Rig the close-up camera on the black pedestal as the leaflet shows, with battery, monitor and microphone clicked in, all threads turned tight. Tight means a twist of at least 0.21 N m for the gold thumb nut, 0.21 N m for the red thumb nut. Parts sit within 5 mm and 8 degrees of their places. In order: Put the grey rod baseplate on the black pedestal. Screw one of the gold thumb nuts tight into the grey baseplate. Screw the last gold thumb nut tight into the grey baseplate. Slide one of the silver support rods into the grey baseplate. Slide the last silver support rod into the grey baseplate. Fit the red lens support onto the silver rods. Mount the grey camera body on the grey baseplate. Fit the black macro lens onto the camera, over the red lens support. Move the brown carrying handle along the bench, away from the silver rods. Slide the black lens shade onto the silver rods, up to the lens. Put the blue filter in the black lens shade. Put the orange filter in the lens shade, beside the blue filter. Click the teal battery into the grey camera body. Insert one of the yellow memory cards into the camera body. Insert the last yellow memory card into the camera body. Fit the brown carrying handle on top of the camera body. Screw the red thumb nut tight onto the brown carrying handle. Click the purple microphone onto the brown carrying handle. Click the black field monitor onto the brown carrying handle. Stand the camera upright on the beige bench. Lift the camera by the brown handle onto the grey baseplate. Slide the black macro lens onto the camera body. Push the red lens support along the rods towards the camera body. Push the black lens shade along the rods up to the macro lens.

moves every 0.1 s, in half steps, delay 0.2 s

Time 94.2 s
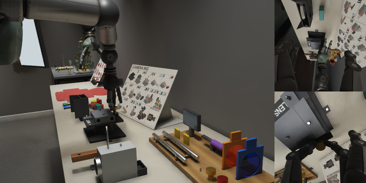C512 R471579537499600501514500599016t500483643i523578645m500516645r477587641e477480468 L447533590516588456594500534126t500576645i523426647m500426647r477426647e360451613

Rt500508497m500486495r500501500e497492505
Rt500499500m500500501
Rm500500499e496490507
Rt500499500m500500499
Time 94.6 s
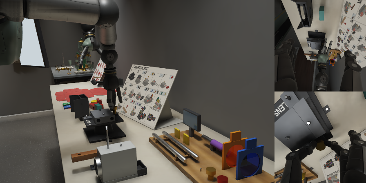C512 R472579537499600501514499599019t500481643i523578645m500518646r477587641e478479468 L447533590516588456594500534126t500576645i523426647m500426647r477426647e360451613

Rm500500499r500499501
R499496497t500497500m500501500r500498501
R498492496t500491501i500509495m500507500r500505497
R498484496t500485501i500514492m500513500r500509493
